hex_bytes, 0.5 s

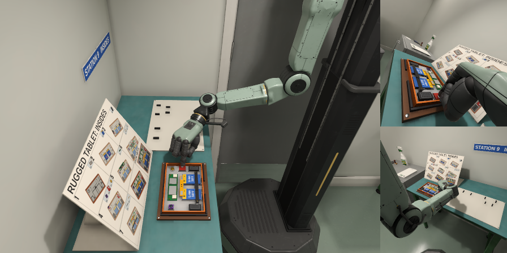R -9 730 724, -21 89 -42, -56 -45 -69, 0, tips 28 53 97, 23 57 149, 8 52 90, -14 48 80. Camera 761, 2 61 79, 100 -3 0

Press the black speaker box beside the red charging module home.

93277A789800800800FFF800800800800800800800800800800800800
